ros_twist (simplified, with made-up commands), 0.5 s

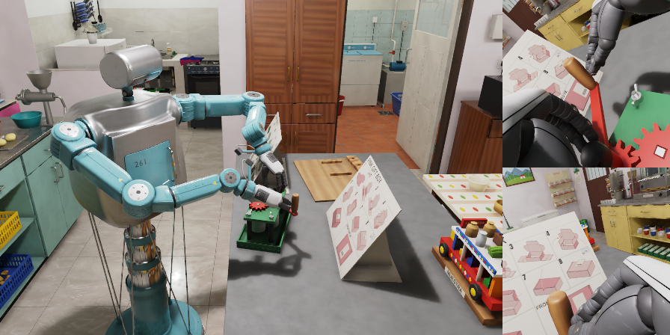R 585 194 195, 17 80 -57, 98 -21 0, 0, tips 14 38 125, 18 50 125, 6 44 72. L 471 268 182, -1 -1 -100, -100 2 1, 28, tips 15 -25 125, 24 -69 125, 6 -67 126. Base. Camera 1219 -805 854, -57 72 -41, 79 62 -1

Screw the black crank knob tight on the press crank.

right_twist: {linear: {x: 0.000, y: 0.000, z: 0.000}, angular: {x: 0.00, y: 0.00, z: 0.00}}
right_gripper: {position: 0.000}
right_thumb: {thumb_x: 0.000, thumb_y: 0.000, thumb_z: 0.000}
right_index: {index_x: 0.000, index_y: 0.000, index_z: 0.000}
right_middle: {middle_x: 0.000, middle_y: 0.000, middle_z: 0.000}
left_twist: {linear: {x: -0.001, y: -0.001, z: 0.001}, angular: {x: 0.01, y: 0.00, z: -0.53}}
left_gripper: {position: 0.009}
left_thumb: {thumb_x: 0.003, thumb_y: -0.039, thumb_z: -0.013}
left_index: {index_x: -0.003, index_y: 0.014, index_z: -0.004}
left_middle: {middle_x: 0.000, middle_y: 0.018, middle_z: -0.008}
cmd_vel: {linear: {x: 0.000, y: 0.000}, angular: {z: 0.000}}
